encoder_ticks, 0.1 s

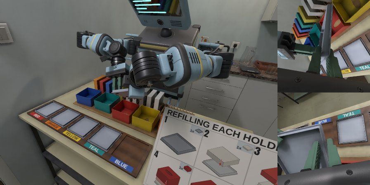R joints 127 41 -94 124 -117 62 92, 514 -69 1044, 57 37 -73, 13 -92 -36, 16. L joints 126 12 -96 51 147 -96 167, 537 15 1085, -51 -51 -69, 61 34 -71, 12. Torso joints 419. Base. Camera 948 252 1339, -78 -38 -49, -47 88 5
3494,2513,974,3459,720,2754,3092,16,3477,2183,950,2631,3722,951,3948,12,419,0,0,2048

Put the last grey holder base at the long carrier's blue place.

3490,2511,972,3455,718,2751,3089,16,3476,2184,950,2632,3721,952,3949,8,419,0,0,2048
